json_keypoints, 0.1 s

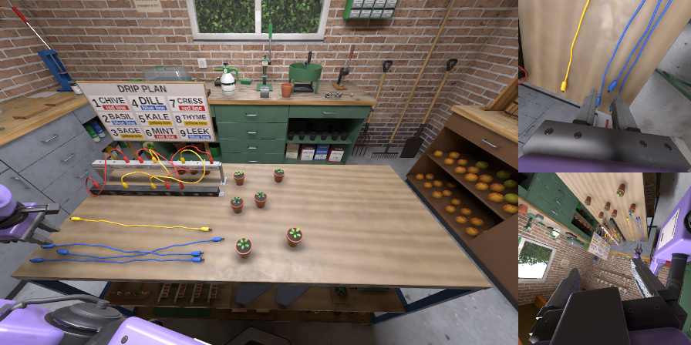R 310 -367 561, 37 78 -51, -89 14 -44, 94. L 219 727 100, 9 16 -98, -91 -40 -14, 30. Base. Head 15 42. Camera 130 21 609, 72 19 -67, 26 -97 0
{"right": {"points": [265.2, -460.5, 621.5, 360.6, -375.3, 585.7, 259.4, -359.0, 535.9]}, "left": {"points": [208.6, 708.2, 218.1, 196.6, 717.4, 96.5, 241.7, 737.1, 103.7]}, "base": [0.0, 0.0, 0.000], "head": [0.263, 0.734]}

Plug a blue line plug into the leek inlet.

{"right": {"points": [265.8, -459.9, 621.5, 361.2, -374.6, 585.7, 259.9, -358.4, 535.9]}, "left": {"points": [216.1, 706.7, 182.1, 184.9, 726.9, 65.3, 231.6, 743.8, 66.4]}}
